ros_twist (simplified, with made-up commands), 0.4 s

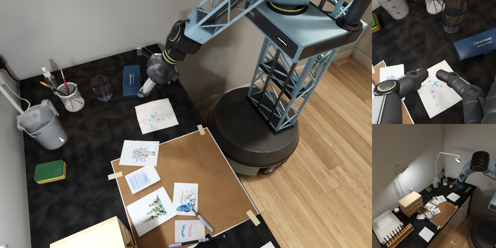R 689 44 150, 53 -24 -82, -60 -79 -15, 14, tips 0 -23 174, 30 123 159, 0 14 175, -30 123 159. Camera 809 708 835, -24 -53 -81, -91 41 0

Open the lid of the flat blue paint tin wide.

twist: {linear: {x: 0.060, y: -0.122, z: -0.054}, angular: {x: -0.43, y: -0.05, z: 0.31}}
gripper: {position: 0.024}
thumb: {thumb_x: 0.000, thumb_y: 0.004, thumb_z: 0.001}
index: {index_x: 0.000, index_y: 0.000, index_z: 0.000}
middle: {middle_x: 0.000, middle_y: 0.000, middle_z: 0.000}
ring: {ring_x: 0.000, ring_y: 0.000, ring_z: 0.000}
